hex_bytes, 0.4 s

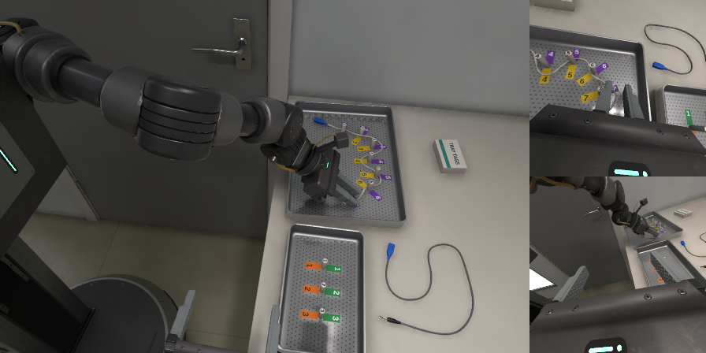R -48 570 205, 14 28 95, 99 6 -16, 110. L 187 736 511, 74 65 -17, -23 0 -97, 20. Camera 773, 0 79 61, 100 0 0

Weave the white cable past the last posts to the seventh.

8008008008008008000009B880B4FC806804804A71
